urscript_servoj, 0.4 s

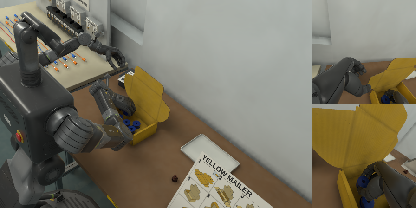R joints 48 -7 -73 76 -7 -108 116, 492 60 51, 31 3 -95, 62 -76 18, 30, tips 15 26 124, 21 72 125, 4 69 125, -12 66 122, -28 67 109. L joints 37 44 -20 95 79 -60 34, 548 211 223, -1 -77 -64, -100 1 0, 36, tips 15 -21 125, 21 -72 125, 4 -72 125, -13 -73 122, -27 -74 109. Torso joints 313. Base. Camera -322 -838 1171, 57 49 -66, 73 -68 12
servoj([0.8342, -0.1268, -1.2744, 1.3232, -0.1291, -1.8889, 2.0307]) # right
rq_move(176) # right
set_thumb([0.015, 0.026, 0.124]) # right
set_index([0.021, 0.072, 0.125]) # right
set_middle([0.004, 0.069, 0.125]) # right
set_ring([-0.012, 0.066, 0.122]) # right
set_little([-0.028, 0.067, 0.109]) # right
servoj([0.6436, 0.7659, -0.3405, 1.6524, 1.3868, -1.0540, 0.5981]) # left
rq_move(159) # left
set_thumb([0.015, -0.021, 0.125]) # left
set_index([0.021, -0.072, 0.125]) # left
set_middle([0.004, -0.072, 0.125]) # left
set_ring([-0.013, -0.073, 0.122]) # left
set_little([-0.027, -0.074, 0.109]) # left
set_torso([0.313])
set_base([0.000, 0.000, 0.0000])

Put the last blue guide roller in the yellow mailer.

servoj([0.8543, -0.1121, -1.3575, 1.2737, -0.0543, -1.8320, 2.1219]) # right
rq_move(216) # right
set_thumb([0.017, 0.047, 0.118]) # right
set_index([0.021, 0.056, 0.122]) # right
set_middle([0.004, 0.063, 0.123]) # right
servoj([0.6418, 0.7659, -0.3399, 1.6500, 1.3888, -1.0528, 0.5943]) # left
set_thumb([0.015, -0.021, 0.124]) # left
set_middle([0.004, -0.073, 0.125]) # left
set_ring([-0.013, -0.072, 0.122]) # left
set_base([0.000, 0.000, 0.0001])
